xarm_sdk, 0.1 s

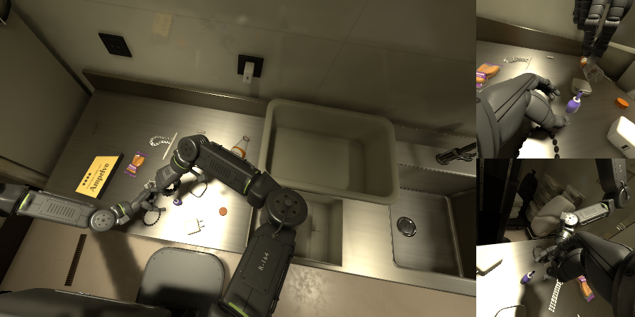R 400 0 933, -17 3 -98, -57 81 12, 7, tips 11 27 104, 21 46 105, 5 47 106, -9 36 47, -18 35 42. L 379 41 832, 5 -81 -59, -100 -6 0, 42, tips 13 -12 105, 20 -67 106, 5 -67 105, -8 -34 55, -18 -33 50. Base. Camera 248 -212 1666, 38 2 -92, 16 -99 5
right.set_servo_cartesian([399.9, -0.4, 933.1, 172.8, -7.1, -143.8])
right.set_gripper_position(72)
right.move_thumb(11.5, 27.3, 104.0)
right.move_index(20.5, 46.1, 105.0)
right.move_middle(5.0, 47.4, 106.0)
right.move_ring(-8.8, 35.8, 46.6)
right.move_little(-18.4, 35.1, 42.3)
left.set_servo_cartesian([379.2, 40.8, 832.1, -179.9, -54.1, -86.7])
left.set_gripper_position(443)
left.move_thumb(12.6, -12.2, 104.7)
left.move_index(19.8, -66.8, 105.6)
left.move_middle(5.1, -66.7, 105.2)
left.move_ring(-8.0, -33.7, 55.5)
left.move_little(-18.2, -33.0, 49.9)
base.move(0.0, 0.0, 0.0)

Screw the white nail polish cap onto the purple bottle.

right.set_servo_cartesian([385.6, -1.7, 930.9, 179.6, -0.3, -133.3])
right.set_gripper_position(0)
right.move_thumb(13.8, 36.9, 101.1)
right.move_index(18.6, 38.9, 102.2)
right.move_middle(5.0, 44.6, 104.7)
right.move_ring(-8.5, 35.6, 46.8)
right.move_little(-18.1, 35.1, 42.3)
left.set_servo_cartesian([379.2, 40.8, 832.3, -179.9, -54.1, -86.7])
left.set_gripper_position(442)
left.move_thumb(12.7, -11.4, 104.6)
left.move_index(19.8, -66.7, 105.3)
left.move_middle(5.1, -67.5, 105.2)
left.move_little(-18.1, -32.6, 49.8)
base.move(0.0, 0.1, 0.0)
